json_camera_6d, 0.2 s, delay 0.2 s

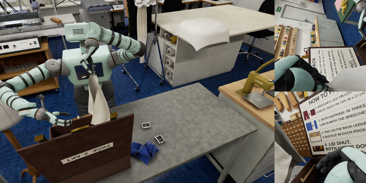R -351 135 904, 80 4 60, 50 52 -69, 42, tips 13 12 104, 18 66 105, 4 67 105. L -200 -84 799, 41 89 19, 57 -41 72, 0, tips 11 -41 104, 18 -41 105, 3 -41 105. Base. Camera 935, -2 -80 -61
{"right": {"position": [-0.351, 0.135, 0.904], "rotation": [0.338, -0.854, -0.395, 0.500, 0.518, -0.693], "gripper": 0.042, "thumb": [0.013, 0.012, 0.104], "index": [0.018, 0.066, 0.105], "middle": [0.004, 0.067, 0.105]}, "left": {"position": [-0.200, -0.084, 0.799], "rotation": [-0.718, 0.185, 0.671, 0.566, -0.406, 0.717], "gripper": 0.000, "thumb": [0.011, -0.041, 0.104], "index": [0.018, -0.041, 0.105], "middle": [0.003, -0.041, 0.105]}, "base": [0.000, 0.000, 0.000]}

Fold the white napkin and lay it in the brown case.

{"right": {"position": [-0.351, 0.135, 0.904], "rotation": [0.337, -0.854, -0.395, 0.500, 0.518, -0.693], "gripper": 0.042, "thumb": [0.013, 0.012, 0.104], "index": [0.018, 0.066, 0.105], "middle": [0.004, 0.067, 0.105]}, "left": {"position": [-0.201, -0.085, 0.797], "rotation": [-0.586, 0.122, 0.801, 0.726, -0.360, 0.586], "gripper": 0.000, "thumb": [0.018, -0.075, 0.082], "index": [0.014, -0.015, 0.090], "middle": [0.004, -0.029, 0.097]}, "base": [0.000, 0.000, 0.000]}
